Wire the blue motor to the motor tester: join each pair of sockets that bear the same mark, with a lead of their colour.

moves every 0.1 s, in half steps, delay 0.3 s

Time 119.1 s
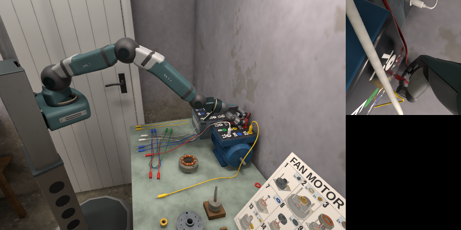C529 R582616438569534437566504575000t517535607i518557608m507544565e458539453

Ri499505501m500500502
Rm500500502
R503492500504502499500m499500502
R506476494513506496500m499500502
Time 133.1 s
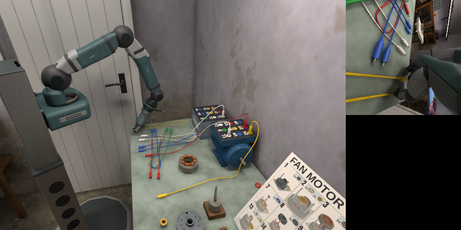C529 R447662499458586528458509410012t518528606i518566608m506543574e446532494

hold
hold
Rt500505500i500495500
hold
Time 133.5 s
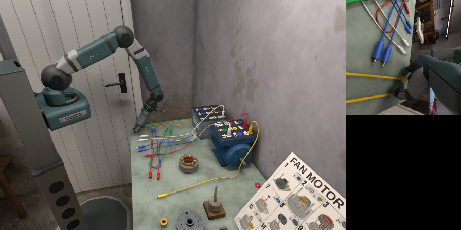C529 R447662499458586528458509410012t518528606i518566608m506543574e446532494

Ri501495500
hold
hold
Rt500498500i500499499
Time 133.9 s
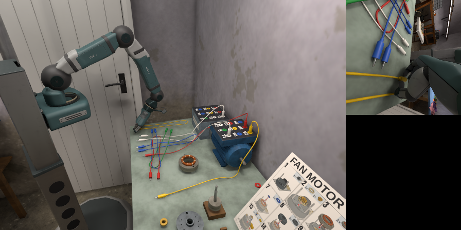C529 R447662499458586528458509410006t518532606i518562608m506543574e446532494

Rt500500499i500497498m500500498
Rt500503498i500495497m500500497
Rm500500497
Ri501496499m500500497
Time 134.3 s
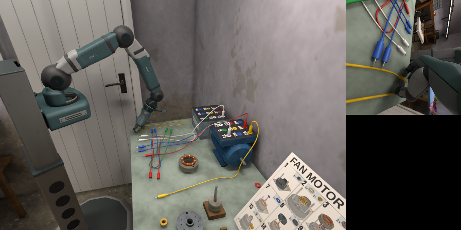C529 R447662499458586528458509410005t518532606i518560607m506543574e446532494

R501502499i500497500m500500497
R501502496499502501500m500500497
R501504490494506503500t500501500i500498500m500500497
R503504486493510504500t501500500m500500497
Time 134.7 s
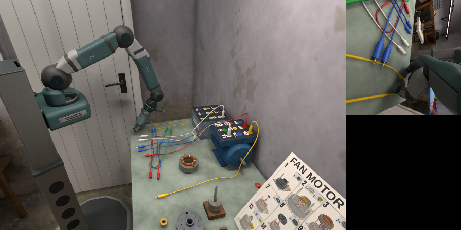C529 R447662499458586528458509410001t518534605i519557606m506543570e446532494

R503504486492510506500i500499500m500501499
R501504490492508506500t501499500m500501501
R501504496494506503500m500500502
R500502497m500500503
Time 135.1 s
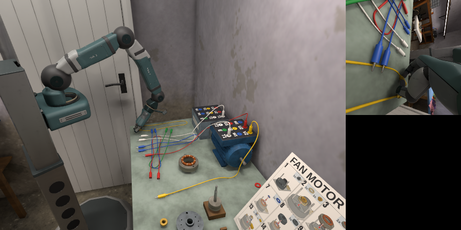C529 R448663497458587527453504412002t517534606i519557607m506543566e448534493

Ri500501500m500500503
Rm500500503
R500500500499500501500
Rt500499500m500500502
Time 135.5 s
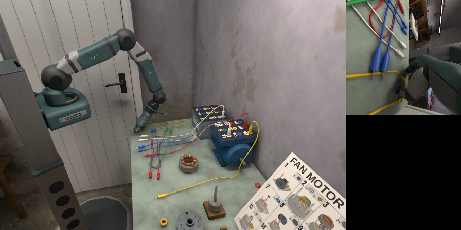C529 R448663496457587525450501413003t517533606i519557607m506544568e448535493

Ri500499500
Rt500503499i500496499
R501502499t501508497i501492497m500500498
Rt501512495i502489494m500500497
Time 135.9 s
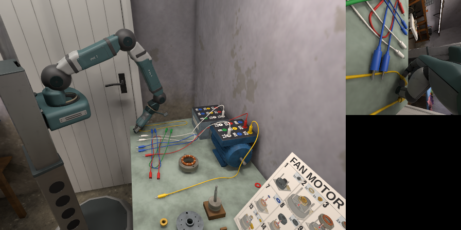C529 R448663496457587525450500413004t518532606i519558607m506543571e448535493

Rm500500497
R500502500t501512494i502488493m500500497
Rm500500497
Rm500500497
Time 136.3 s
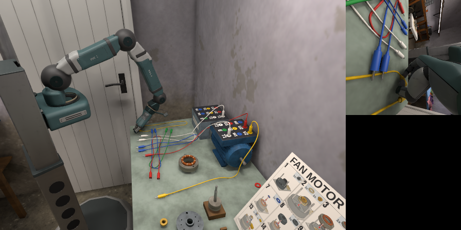C529 R448663496457587525450500413001t518534606i518557607m506544569e448535493

Rt502512494i496491495m500500497
hold
hold
Rt504511494i496490494m500501499
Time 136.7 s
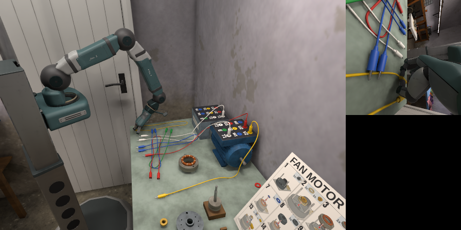C529 R448662496457587524450499413000t516535605i526554607m506544565e448535493

hold
hold
hold
hold
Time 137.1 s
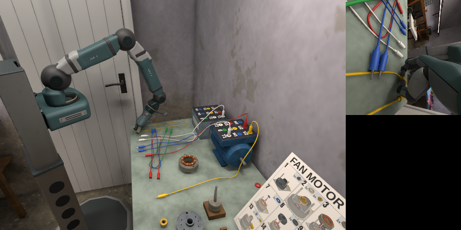C529 R448662497457587524450499413000t517535606i523556607m506544564e448535493

R501486496503500497500t503515491i499486492
R504466496506500494500t504516490
R511456497513496487500t503516491i500485491m500501499
R518460499520494480500t502511495i500489494
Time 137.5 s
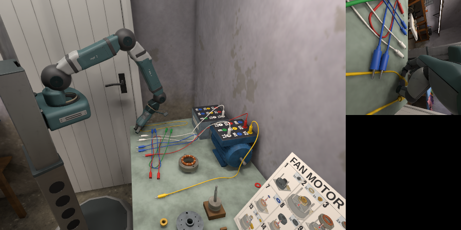C529 R448662497457587524450500413001t518535606i522556607m506545563e448534493

R523468500524492476500t501508496i500493496
R524478499524490473500
R527482501524490473500
R531482503521488473500
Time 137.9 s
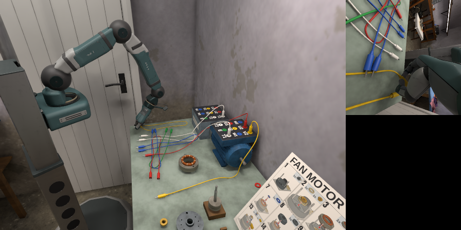C529 R451654497466588533454515413001t519535606i518556608m506545563e443521488

R537480503521488470500
R540480503520490469500
R541480504518490470500
R545480506515488470500
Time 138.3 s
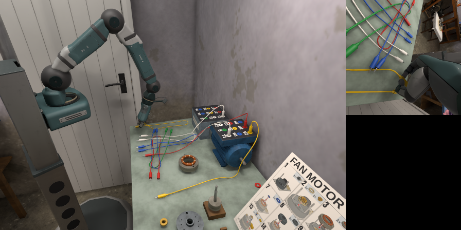C529 R460649497483586547469541414001t520535606i519556608m506546562e438512483

R548480506514488469500
R551480506514488469500
R554478506513486467500
R557478506511486466500
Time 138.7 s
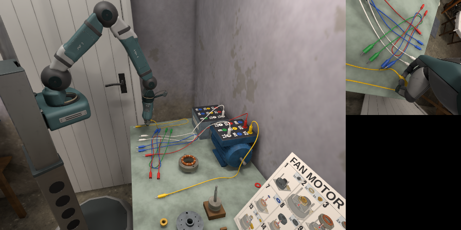C529 R470645499497582557487556418001t520535606i519556608m506546562e434506479

R561478507510488465500t500509496i501492496
R561478507508488466500
R562478506507486465500t500511495i502490495
R565478506506488466500t501513493i503489493
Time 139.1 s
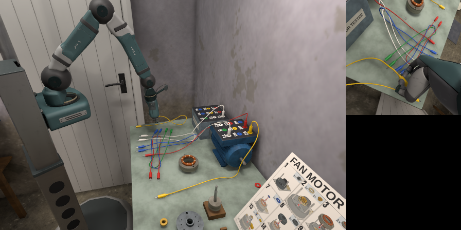C529 R483640500511576564510563423001t519535606i519556608m506546562e432504476

R566476507504488465500t501514492i503487492
R569476507504488465500t501516491i503486491
R569476507501488465500t502517490i504484490
R569476507501488465500
